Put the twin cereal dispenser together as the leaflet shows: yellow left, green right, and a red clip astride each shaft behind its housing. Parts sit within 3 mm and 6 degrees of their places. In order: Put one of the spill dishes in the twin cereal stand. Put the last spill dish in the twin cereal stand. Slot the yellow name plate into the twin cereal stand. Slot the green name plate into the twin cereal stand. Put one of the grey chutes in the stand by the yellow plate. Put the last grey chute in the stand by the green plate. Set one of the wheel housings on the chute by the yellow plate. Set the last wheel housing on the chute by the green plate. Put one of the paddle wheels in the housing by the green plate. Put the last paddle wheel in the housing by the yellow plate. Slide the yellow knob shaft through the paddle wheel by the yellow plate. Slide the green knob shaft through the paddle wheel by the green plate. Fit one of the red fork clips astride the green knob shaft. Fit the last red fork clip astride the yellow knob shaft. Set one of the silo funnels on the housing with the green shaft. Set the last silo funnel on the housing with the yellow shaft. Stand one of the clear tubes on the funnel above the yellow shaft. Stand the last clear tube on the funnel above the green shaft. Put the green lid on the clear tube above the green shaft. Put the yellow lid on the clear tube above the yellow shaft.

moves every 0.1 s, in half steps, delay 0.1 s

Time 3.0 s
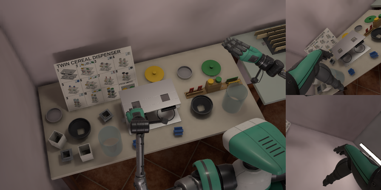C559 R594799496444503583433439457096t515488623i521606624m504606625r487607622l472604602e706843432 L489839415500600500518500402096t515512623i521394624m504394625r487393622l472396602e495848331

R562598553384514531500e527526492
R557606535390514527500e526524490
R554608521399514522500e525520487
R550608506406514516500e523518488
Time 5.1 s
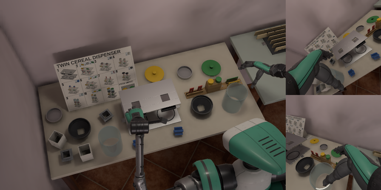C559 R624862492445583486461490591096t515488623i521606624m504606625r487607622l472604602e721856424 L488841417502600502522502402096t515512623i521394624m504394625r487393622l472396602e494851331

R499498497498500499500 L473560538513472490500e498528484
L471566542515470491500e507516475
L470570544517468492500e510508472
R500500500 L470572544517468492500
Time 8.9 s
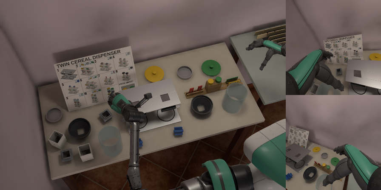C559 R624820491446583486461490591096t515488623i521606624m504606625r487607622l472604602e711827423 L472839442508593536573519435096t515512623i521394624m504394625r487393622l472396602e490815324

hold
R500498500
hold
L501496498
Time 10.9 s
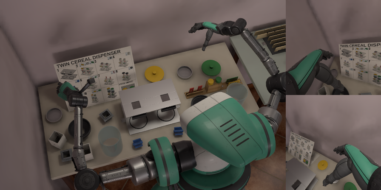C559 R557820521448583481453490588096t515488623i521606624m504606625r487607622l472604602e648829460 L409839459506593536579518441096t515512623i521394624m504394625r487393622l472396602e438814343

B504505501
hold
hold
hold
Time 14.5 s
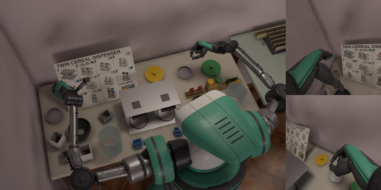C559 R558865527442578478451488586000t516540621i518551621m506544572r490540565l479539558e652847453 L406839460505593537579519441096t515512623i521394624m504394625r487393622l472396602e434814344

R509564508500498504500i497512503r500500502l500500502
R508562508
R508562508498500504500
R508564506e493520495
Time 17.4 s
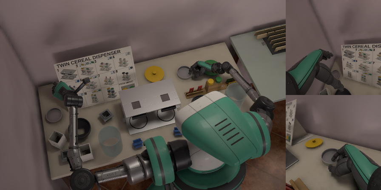C559 R563916532437574476450485585005t515533624i515562625m506544574r490540566l479539560e638868449 L406839459505593537579519441096t515512623i521394624m504394625r487393622l472396602e434814344

Rt500503500i500496500
Rt500504500i500496500
Rt500505500i500496500
Rt500504500i501495500
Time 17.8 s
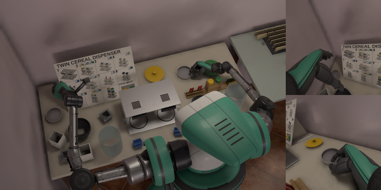C559 R563916532437574476450485585000t515537624i516557625m506544574r490540566l479539560e638868450 L406839459505593537579519441096t515512623i521394624m504394625r487393622l472396602e434814344

Rt500504500i501495500
Rt500504499i500496499
Rt501511496i501491496m500500498r500500497l500500498
Rt502516494i503486494m500500497l501500497
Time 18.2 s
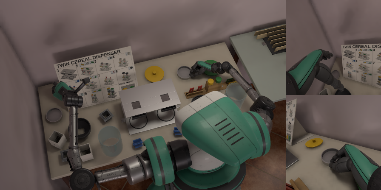C559 R563916532437574476450485585000t515540625i516554626m506544574r490540566l479539560e638868450 L405839459505593537579519441096t515512623i521394624m504394625r487393622l472396602e434814344

Rt502514494m500500497r500500497
R500504504500500500500t501508497i501495498m500500497r500500497l501500497
Rt500505498i499496498m500500497r500500497
Rt501506498i499495498m500500497r500501498l500501498
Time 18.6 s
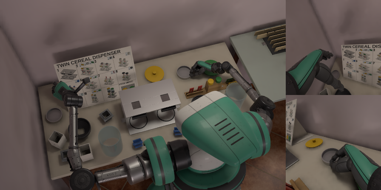C559 R563916533437574476450485585000t515543624i519551625m506544571r490540562l479539557e639868450 L405839459505593537579519441096t515512623i521394624m504394625r487393622l472396602e434814344

Rt501507498i500493498
Rt502509497i501491497r499501499
Rt502510496i502490496m500500499l500501499
R500510500t502508497i501493497l500501500
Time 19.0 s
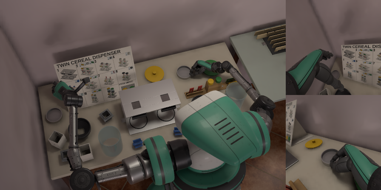C559 R563915533437574476450484585000t514542624i517552625m506544568r490541560l479540555e639868450 L405839459505593537579519441096t515512623i521394624m504394625r487393622l472396602e434814344

Rt501498499i500502499m500500502r500500502l500500502
Rt501489500i499510500m500499504r500499505l501499504
Rt501487501i499512501m500499505l500499503
Rm500499504r500499503
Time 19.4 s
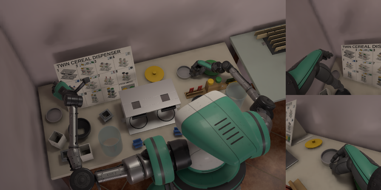C559 R563915533437574476450484585000t515537623i516558625m506543570r490540563l479540557e639868450 L405839459505593537579519441096t515512623i521394624m504394625r487393622l472396602e434814344

Ri499505501m500500502r500500502l500500502
Rm500501502
hold
Rl500499501
hold
R498506495496498500500t500501500
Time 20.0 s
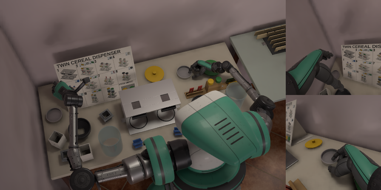C559 R563915533437574476450484585010t515529625i515565626m506544574r490540566l478539560e639868450 L405839459505593537579519441096t515512623i521394624m504394625r487393622l472396602e434814344

R495500491
R496492494498496499500
R500486500498492499500
R500482504500488500500
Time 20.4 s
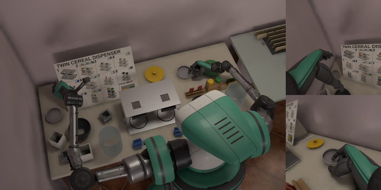C559 R562914532438574474448486584009t515530625i515565626m506544574r490540566l478539560e639868450 L406839460505593537579519441096t515512623i521394624m504394625r487393622l472396602e434814344

R500484504500488500500
R499490502500492500500
R500496500
hold
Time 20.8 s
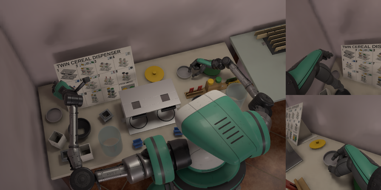C559 R562912533440574469442486580009t515530625i515565626m506544574r490540566l478539560e637866452 L405839460505593537579519441096t515512623i521394624m504394625r487393622l472396602e434814344

hold
hold
Re505492504
Re509480508
Re512474512
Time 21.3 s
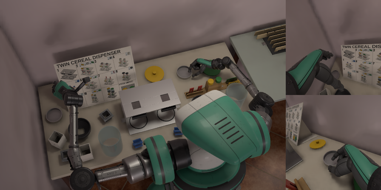C559 R562912533440574469442486580009t515530625i515565626m506544574r490540566l478539560e637865453 L406839460505593537579519441096t515512623i521394624m504394625r487393622l472396602e434814344

Re510472513
Re510472513
Re508472512
R501502498e506474511
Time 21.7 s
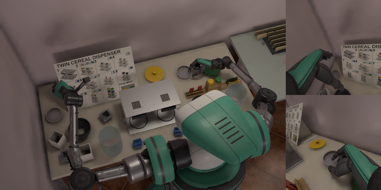C559 R562912533440574469442486580009t515530625i515565626m506544574r490540566l478539560e639860455 L406839460505593537579519441096t515512623i521394624m504394625r487393622l472396602e434814344

Re502480510
R502500501
hold
hold
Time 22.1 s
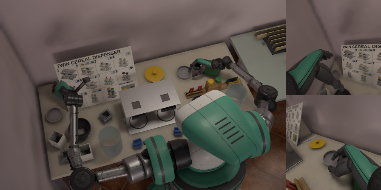C559 R563912533440574470442486580009t515530625i515565626m506544574r490540566l478539560e640855457 L406839460505593537579519441096t515512623i521394624m504394625r487393622l472396602e434814344

R498510499
R497520501
R497522501
R499520502
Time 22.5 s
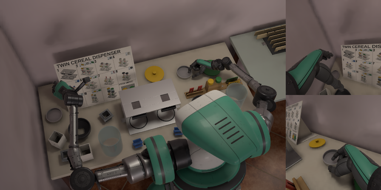C559 R562914533440574469442486580009t515530625i515565626m506544574r490540566l478539560e639857457 L406839460505593537579519441096t515512623i521394624m504394625r487393622l472396602e434814344

R500518500
R500516500
R500510500
hold
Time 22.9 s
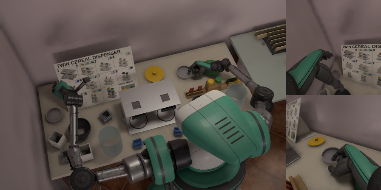C559 R562918533440574469442486580009t515530625i515565626m506544574r490540566l478539560e636859457 L406839460505593537579519441096t515512623i521394624m504394625r487393622l472396602e434814344

hold
Rt500503500i500496500
Rt500505500i500494500
Rt500505500i501494500
Rt500505500i501494500
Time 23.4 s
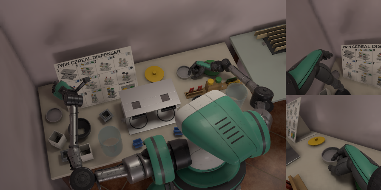C559 R562918533440574469442486580004t515533625i515561626m506544574r490540566l478539560e636859457 L406839460505593537579519441096t515512623i521394624m504394625r487393622l472396602e434814344

Rt500505500i501494500
Rt500505500i501494500
Rt500505500i501495499
Ri500496499
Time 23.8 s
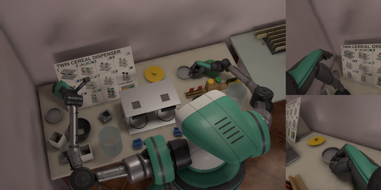C559 R562918533440574469442486580000t515539625i517555627m506544574r490540566l478539560e636859457 L406839460505593537579519441096t515512623i521394624m504394625r487393622l472396602e434814344

Rt501510496i502488496m500500499r500500499l501500499
Rt502519492i503479491m500500497r500500497l501500497
Rt503525488i505473487
R500496500m500500497r500500497l501500497
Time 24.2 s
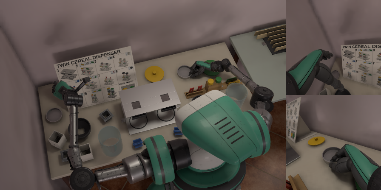C559 R562918533440574469442486580000t516541624i518552626m506544572r490540564l479539558e636859457 L406839460505593537579519441096t515512623i521394624m504394625r487393622l472396602e434814344

R501480498i504474487m500500497r500500497l501501497
R501460498m500500497
R499438487m500500497r500500497l500500498
R499426471499502502500m500500497r500500497l500500498
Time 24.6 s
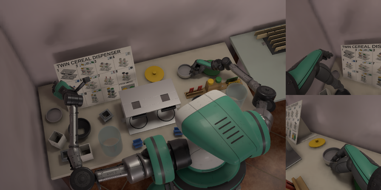C559 R562913533440574469442486580000t515541624i516552626m506544569r490540561l479540555e639857457 L406839460505593537579519441096t515512623i521394624m504394625r487393622l472396602e434814344

R498428443499504502500e576452474
R495436420501504503500m500500497r500501498l500501498
R492450403501506503500
R486460396499506502500m500500497r500501498l500501498
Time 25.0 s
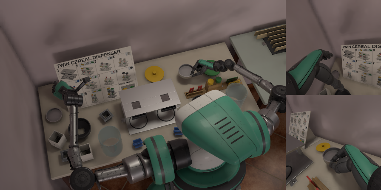C559 R562898520438574472445485582000t515541624i516552626m506544565r490540558l479540553e654848451 L406839460505593537579519441096t515512623i521394624m504394625r487393622l472396602e434814344

R483472393499508502500
R481482396499508502500
R483492417499506502500m500501499r499502499l500501500
R488498442499506502500e513472490
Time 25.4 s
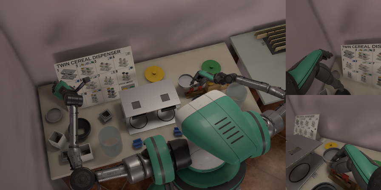C559 R559894498436573477451484585000t515541624i516552626m506544563r490541556l478541551e666839442 L406839460505593537579519441096t515512623i521394624m504394625r487393622l472396602e434814344

R489504454497506501500e509474495
R488504456497504501500
R487506453499504502500
R487510449500504500500
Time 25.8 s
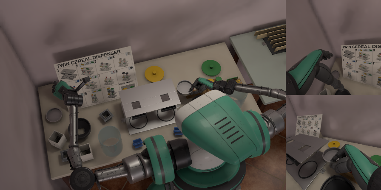C559 R556894488435572479454484587000t515541624i516552626m506545562r490542556l478542551e669834440 L406839460505593537579519441096t515512623i521394624m504394625r487393622l472396602e434814344

R485512448500506500500
R483514447502508501500
R478522434502510501500
R469526419501510503500
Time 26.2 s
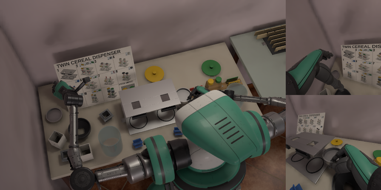C559 R553897477433573482459484590000t515541624i516552626m506545562r490542556l478542551e671841435 L406839460505593537579519441096t515512623i521394624m504394625r487393622l472396602e434814344

R460526415501510503500
R453524417502510501500
R445520424502508501500
R441514434502506501500
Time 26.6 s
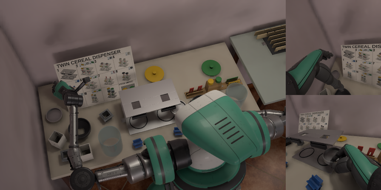C559 R544903459431572488466483592000t515541624i516552626m506545562r490542556l478542551e669854430 L406839460505593537579519441096t515512623i521394624m504394625r487393622l472396602e434814344

R436508442500504500500
R427504447500504500500
R417504449
R408506450
